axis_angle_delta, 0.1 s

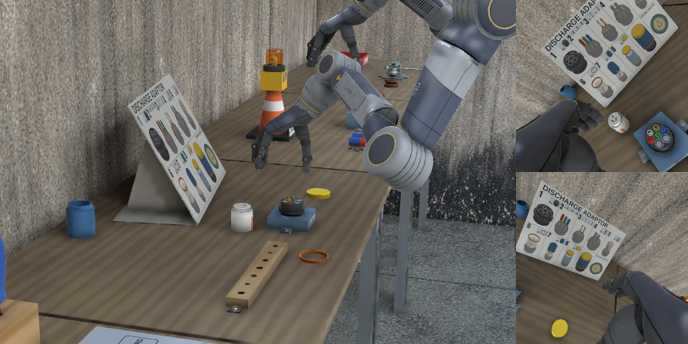R 494 -163 1191, 0 0 -100, 100 0 0, 96, tips 15 -12 123, 21 106 124, 4 106 125, -13 107 122, -28 104 102. L 497 109 1017, 0 0 -100, -100 -8 0, 79, tips 15 0 124, 21 -94 125, 4 -93 125, -12 -94 121, -27 -92 108. Base. Camera -191 1706 1494, 41 -87 -27, -90 -43 1

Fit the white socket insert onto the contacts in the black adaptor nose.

right position: 0.0 0.0 0.0; rotation: -0.76 -0.65 0.01 0.1
left position: 1.6 1.5 -0.6; rotation: 0.00 0.00 -1.00 15.0; gripper: 7.9; thumb: 0.0 0.1 0.0; index: 0.0 0.0 0.0; middle: 0.0 0.0 0.0; little: -0.1 -0.3 -0.2
base: 0.0 0.0 0.0
